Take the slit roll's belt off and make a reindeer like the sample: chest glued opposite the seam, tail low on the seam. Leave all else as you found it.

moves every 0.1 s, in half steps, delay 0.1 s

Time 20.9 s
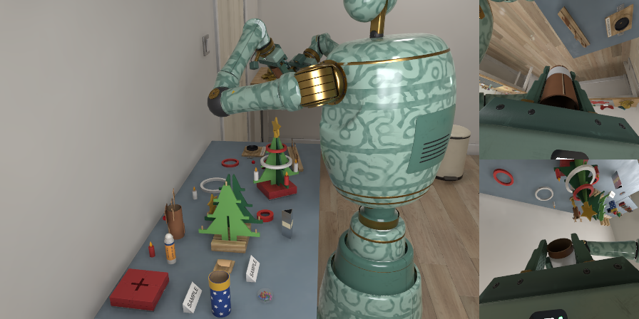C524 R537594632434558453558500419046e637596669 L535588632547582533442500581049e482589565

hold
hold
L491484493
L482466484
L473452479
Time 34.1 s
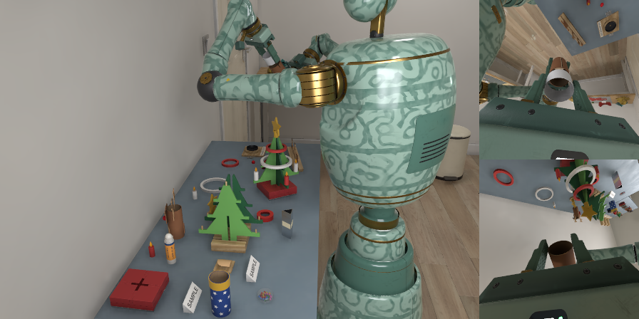C524 R537594632434558453558500419045e637596669 L523569624547582533441501581049e475574558

L421544481480474499500
L412562476476470499500
L416568473476468499500e487520447
L423570468478466501500e489524449
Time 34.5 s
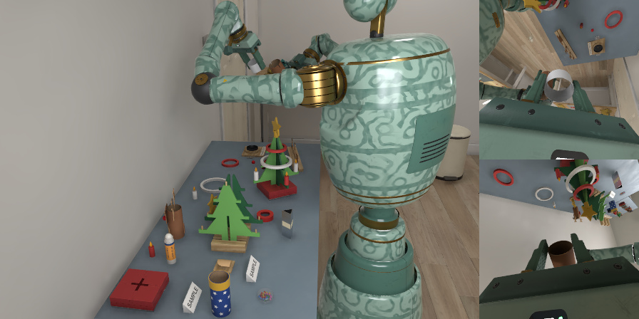C524 R537594632434558453558500419045e637596669 L506579619541586529427512567049e471576546

L428574463478466501500
L434578459478466501500
L441580454478466503500
L448582449478466503500
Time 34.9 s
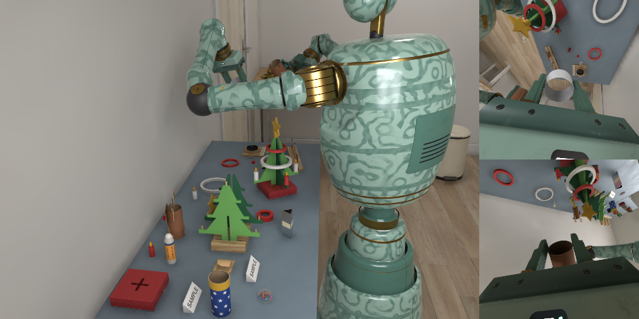C524 R537594632434558453558500419045e637596669 L492593613536590525414521547049e470580537

L454582448480466503500
L456584445482464504500
L458586443482464504500
L460584443482464504500e510522444
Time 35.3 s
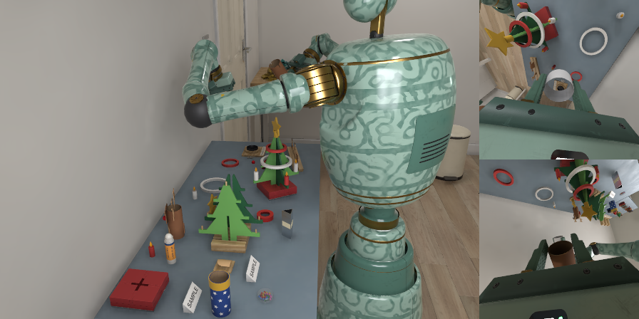C524 R537594632434558453558500419045e637596669 L482610602528594520405523521049e470584523

L460584445482464504500
L460584445484464504500
L460586443485464506500
L460586443485464506500
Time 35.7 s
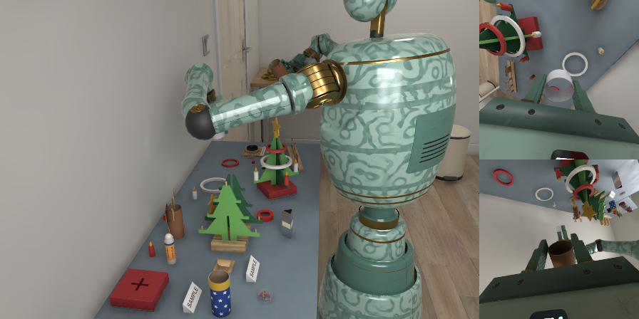C524 R537594632434558453558500419045e637596669 L473628590520597515403522493049e472588512

L460584445487464508500
L460582445487462508500
L458582445487462508500
L458584443489462508500
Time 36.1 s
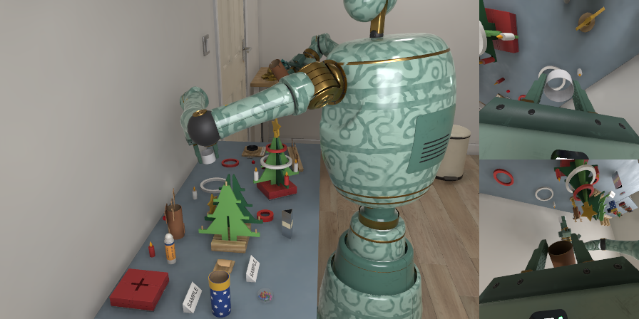C524 R537594632434558453558500419045e637596669 L465646579512599509407515465049e474588503

L460584443489464510500
L460584443489462510500
L462580447491464509500
L470562458493472509500
